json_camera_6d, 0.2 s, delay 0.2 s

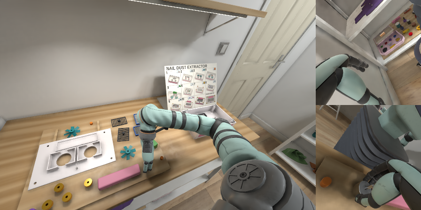R -40 238 483, -11 77 63, 0 63 -77, 27, tips 13 18 105, 18 58 105, 3 58 105. L -350 825 291, -11 77 63, 59 56 -58, 81, tips 13 10 103, 18 -89 104, 3 -89 105. Base. Head -37 31. Camera 1324, 11 -76 -63
{"right": {"position": [-0.040, 0.238, 0.483], "rotation": [0.994, 0.088, 0.068, -0.003, 0.634, -0.773], "gripper": 0.027, "thumb": [0.013, 0.018, 0.105], "index": [0.018, 0.058, 0.105], "middle": [0.003, 0.058, 0.105]}, "left": {"position": [-0.350, 0.825, 0.291], "rotation": [0.799, -0.308, 0.516, 0.591, 0.562, -0.579], "gripper": 0.081, "thumb": [0.013, 0.010, 0.103], "index": [0.018, -0.089, 0.104], "middle": [0.003, -0.089, 0.105]}, "base": [0.000, 0.000, 0.000], "head": [-0.645, 0.542]}

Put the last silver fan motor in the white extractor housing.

{"right": {"position": [-0.039, 0.217, 0.479], "rotation": [0.994, 0.099, 0.054, -0.021, 0.632, -0.774], "gripper": 0.010, "thumb": [0.016, 0.047, 0.095], "index": [0.017, 0.041, 0.100], "middle": [0.004, 0.049, 0.102]}, "left": {"position": [-0.350, 0.825, 0.291], "rotation": [0.799, -0.309, 0.516, 0.591, 0.562, -0.579], "gripper": 0.081, "thumb": [0.013, 0.010, 0.103], "index": [0.018, -0.089, 0.104], "middle": [0.003, -0.089, 0.105]}, "base": [0.000, 0.000, 0.000], "head": [-0.644, 0.542]}
